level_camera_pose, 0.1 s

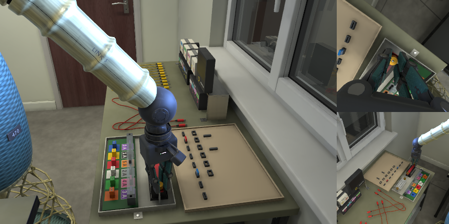R -23 529 526, 0 100 1, -90 1 -44, 16. Base. Camera 620, 0 51 86, 100 0 0
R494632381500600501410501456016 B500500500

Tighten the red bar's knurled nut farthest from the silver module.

R494632381500600500400500503000
